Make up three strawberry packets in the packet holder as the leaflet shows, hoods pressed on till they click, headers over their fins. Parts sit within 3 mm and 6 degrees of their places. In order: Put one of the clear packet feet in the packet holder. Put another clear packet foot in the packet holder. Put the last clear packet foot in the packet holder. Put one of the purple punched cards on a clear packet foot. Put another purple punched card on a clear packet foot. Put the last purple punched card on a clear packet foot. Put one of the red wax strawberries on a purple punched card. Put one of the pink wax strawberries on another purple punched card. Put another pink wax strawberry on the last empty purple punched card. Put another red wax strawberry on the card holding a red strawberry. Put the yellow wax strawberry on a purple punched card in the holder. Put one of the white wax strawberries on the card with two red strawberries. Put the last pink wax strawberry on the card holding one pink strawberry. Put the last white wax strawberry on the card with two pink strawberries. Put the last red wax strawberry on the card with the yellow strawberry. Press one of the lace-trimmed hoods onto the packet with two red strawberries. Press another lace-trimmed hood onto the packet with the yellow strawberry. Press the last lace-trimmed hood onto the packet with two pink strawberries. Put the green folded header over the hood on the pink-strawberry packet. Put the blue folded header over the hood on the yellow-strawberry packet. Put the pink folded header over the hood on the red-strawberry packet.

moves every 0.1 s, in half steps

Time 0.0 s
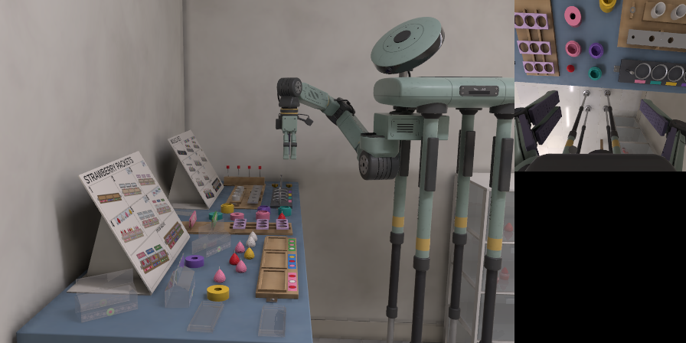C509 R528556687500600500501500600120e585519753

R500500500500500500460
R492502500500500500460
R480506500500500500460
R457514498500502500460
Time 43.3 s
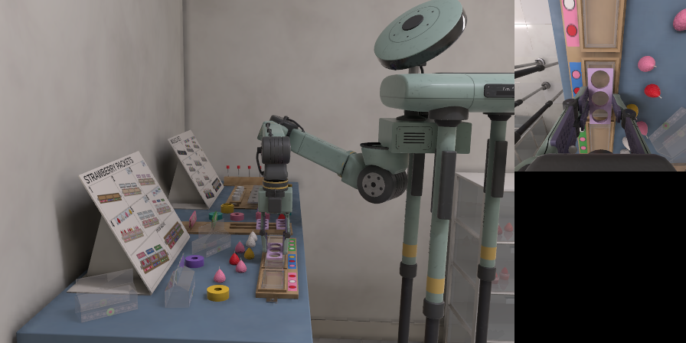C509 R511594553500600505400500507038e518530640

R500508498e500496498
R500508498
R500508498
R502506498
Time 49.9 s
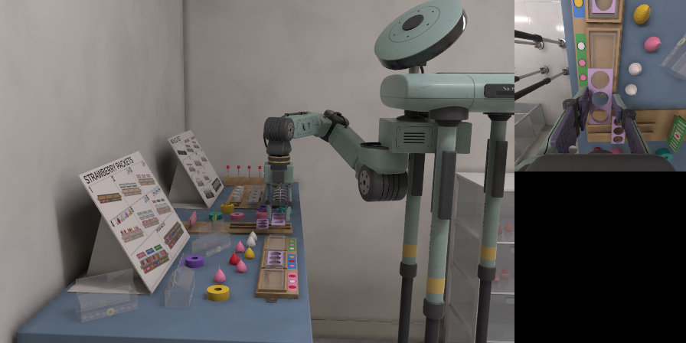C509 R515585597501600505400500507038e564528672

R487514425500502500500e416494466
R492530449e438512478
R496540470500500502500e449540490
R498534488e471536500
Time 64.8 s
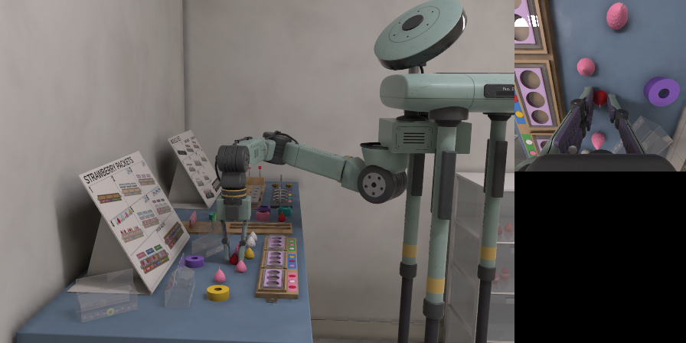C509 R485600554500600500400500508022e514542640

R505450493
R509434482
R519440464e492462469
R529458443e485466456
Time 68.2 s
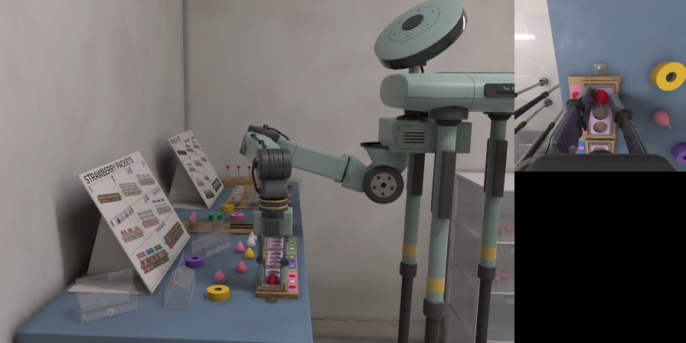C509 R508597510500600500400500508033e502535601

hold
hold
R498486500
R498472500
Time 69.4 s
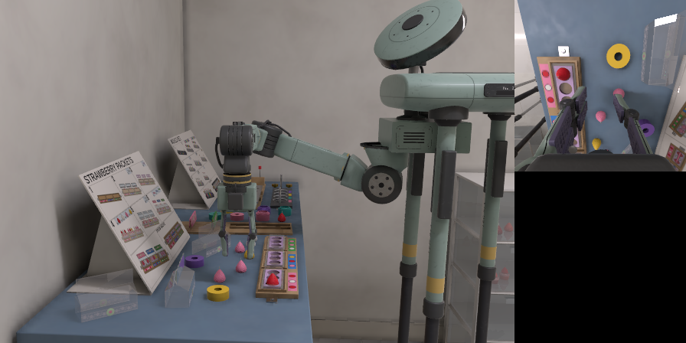C509 R488585520501600500400501508045e504532609

R435518533
R452522524
R474522513
R489518506
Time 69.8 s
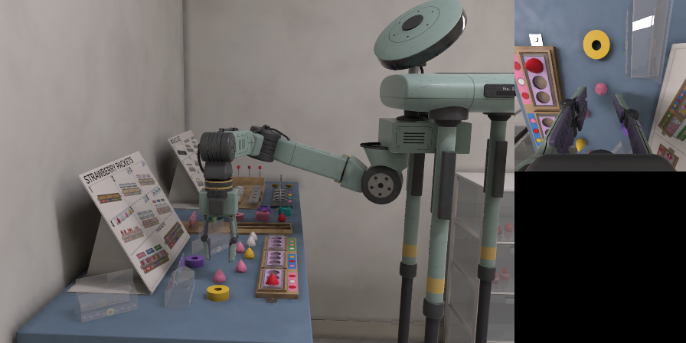C509 R477590525501600500400501508045e504536612

hold
R500504500
hold
hold
hold
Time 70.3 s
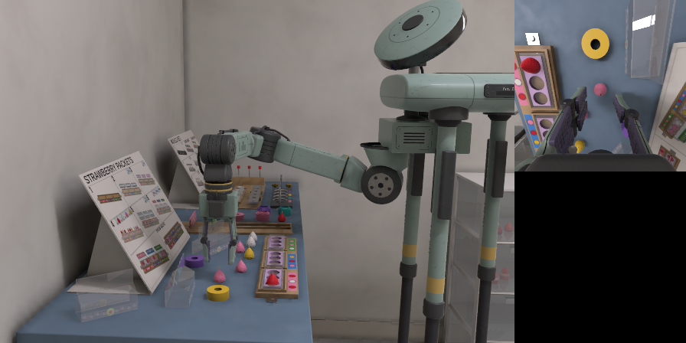C509 R477591526500600500400500508045e503537612

R500512500
R500526500
R500538500
R500538500e496516503
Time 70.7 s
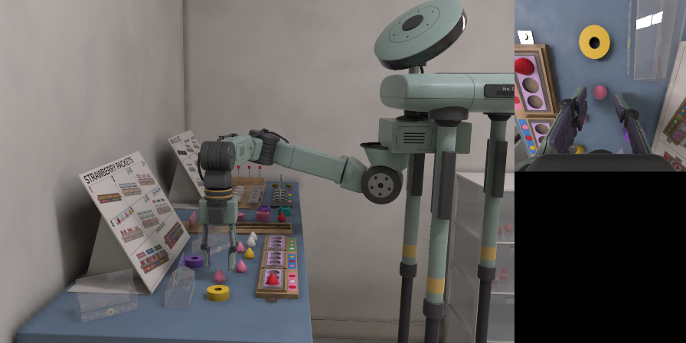C509 R477596526500600500400500508045e503539612

R500530500e498508502
R500518500
hold
R500504500
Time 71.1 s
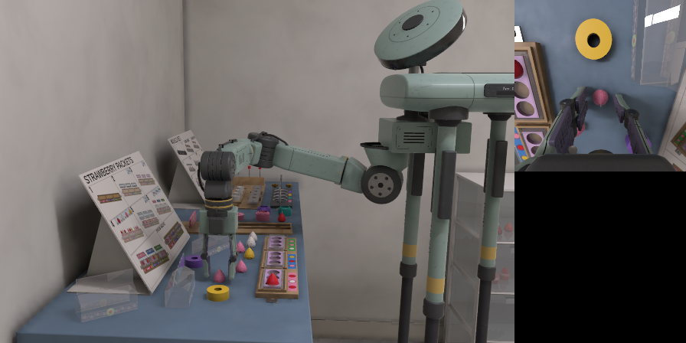C509 R477601525500600500400500508045e502541612

R500500500500500500474
hold
hold
hold
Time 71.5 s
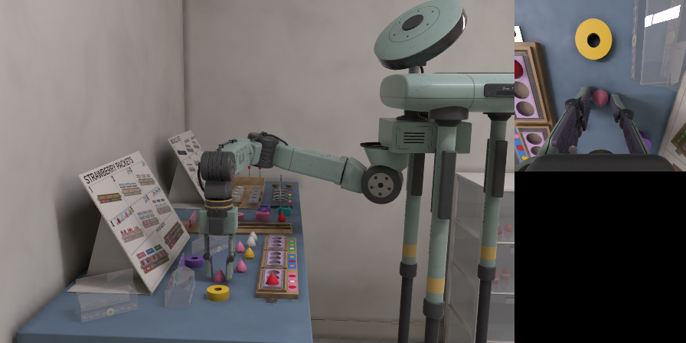C509 R477601525500600500400500508029e502541612

hold
hold
hold
hold
R500488500
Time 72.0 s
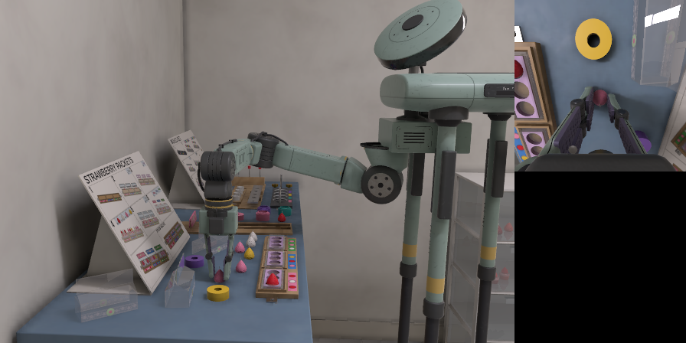C509 R477601525500600500400500508022e502541612

R502470500
R507446503
R514432509e511464506
R533438520e516462521
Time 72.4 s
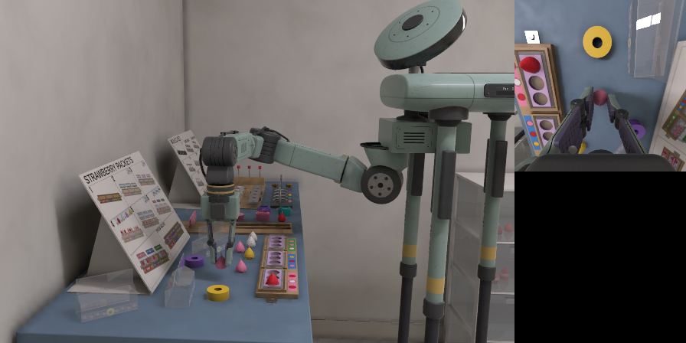C509 R479590526500600500400500508022e504536613

R553456528e519472535
R571476539e522482549
R583490547e525488556
R589494550e528490558
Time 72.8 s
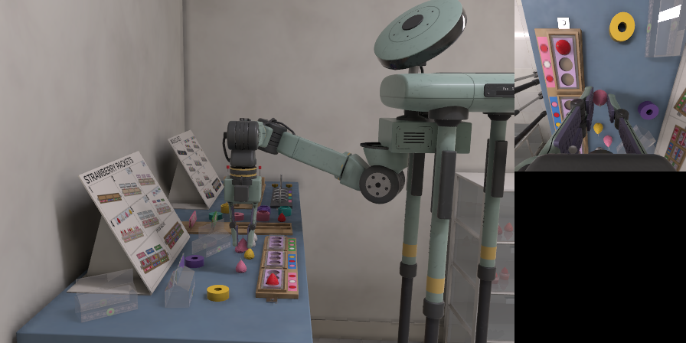C509 R493584534499600500400499508022e509531624

R585496546e527494552
R571506539e523496542
R555518530
R532534516
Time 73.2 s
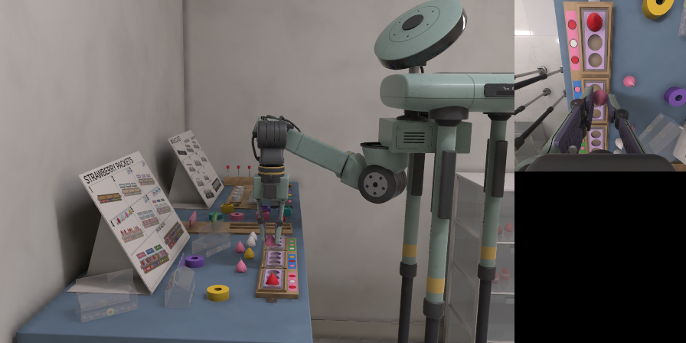C509 R508585543499600500400499508022e514530633

R513546506
R502538502
R502524500
R500510500
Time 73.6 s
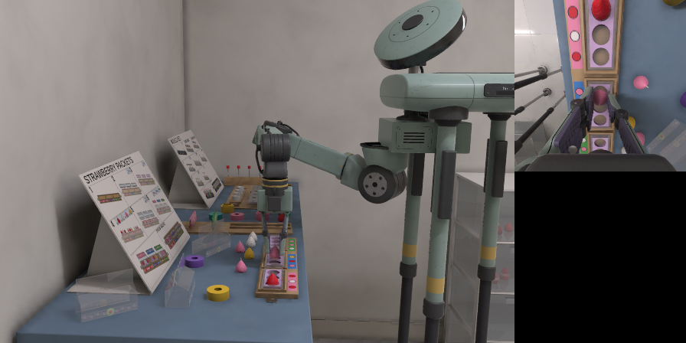C509 R510593544500600500400500508022e513534634

hold
hold
R500500500
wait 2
R500502500
R500508500
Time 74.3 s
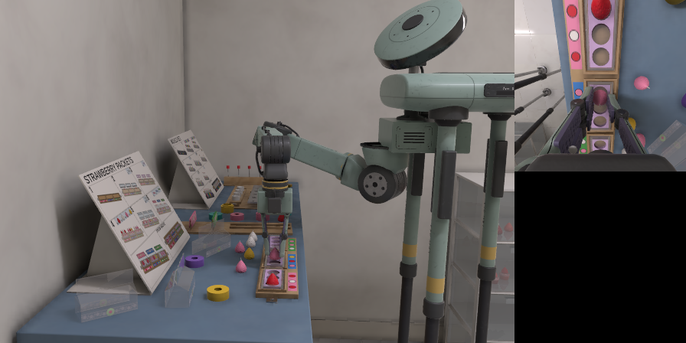C509 R510594544500600500400500508022e513535634

R500510500
R500510500
R500512500
R500512500
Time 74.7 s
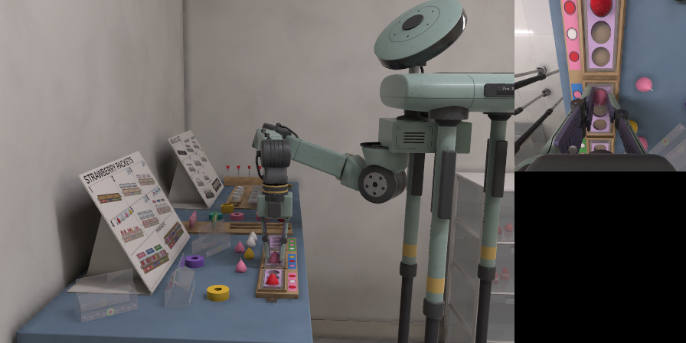C509 R510596544500600500400500508022e513536634

R500510500e502496500
Re502494500
R500500500500500500511
hold
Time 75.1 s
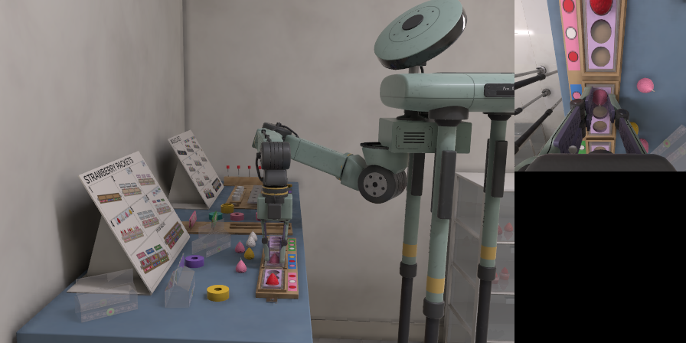C509 R510597544500600500400500508025e513535634

hold
hold
hold
hold
R500488500
